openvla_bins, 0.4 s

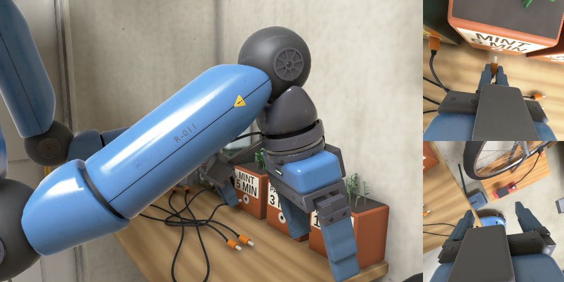R 130 125 447, 29 92 27, 24 20 -95, 94. L 49 154 974, 39 83 41, 51 17 -84, 14. Base. Camera 396, 0 -98 -20

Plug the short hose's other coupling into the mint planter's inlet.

128 128 128 128 128 128 255 132 127 130 128 128 128 1 128 128 128
